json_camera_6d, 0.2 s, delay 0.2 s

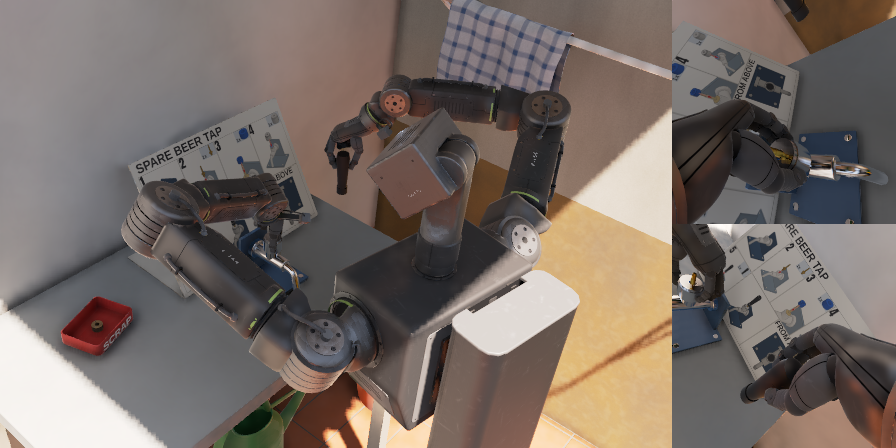R 16 -131 1688, -7 80 60, -97 -19 14, 20, tips 13 22 104, 21 56 105, 4 55 105, -9 36 47, -19 35 43. L -129 36 1619, -8 81 58, -4 58 -81, 31, tips 14 -17 105, 19 -60 105, 4 -61 105, -9 -36 47, -18 -35 43. Base. Camera 1130, 6 -80 -60
{"right": {"position": [0.016, -0.131, 1.688], "rotation": [-0.229, 0.574, -0.786, -0.971, -0.190, 0.144], "gripper": 0.020, "thumb": [0.013, 0.022, 0.104], "index": [0.021, 0.056, 0.105], "middle": [0.004, 0.055, 0.105], "ring": [-0.009, 0.036, 0.047], "little": [-0.019, 0.035, 0.043]}, "left": {"position": [-0.129, 0.036, 1.619], "rotation": [0.996, 0.087, 0.011, -0.042, 0.583, -0.811], "gripper": 0.031, "thumb": [0.014, -0.017, 0.105], "index": [0.019, -0.060, 0.105], "middle": [0.004, -0.061, 0.105], "ring": [-0.009, -0.036, 0.047], "little": [-0.018, -0.035, 0.043]}, "base": [0.000, 0.000, 0.000]}

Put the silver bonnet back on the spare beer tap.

{"right": {"position": [0.016, -0.131, 1.688], "rotation": [-0.229, 0.574, -0.786, -0.971, -0.190, 0.144], "gripper": 0.005, "thumb": [0.014, 0.035, 0.101], "index": [0.019, 0.049, 0.104], "middle": [0.005, 0.050, 0.104], "ring": [-0.009, 0.036, 0.047], "little": [-0.018, 0.035, 0.043]}, "left": {"position": [-0.131, 0.035, 1.618], "rotation": [0.605, 0.512, -0.610, -0.793, 0.316, -0.522], "gripper": 0.016, "thumb": [0.012, -0.036, 0.100], "index": [0.018, -0.051, 0.103], "middle": [0.005, -0.052, 0.102], "ring": [-0.009, -0.035, 0.047], "little": [-0.018, -0.036, 0.043]}, "base": [0.000, 0.000, 0.000]}
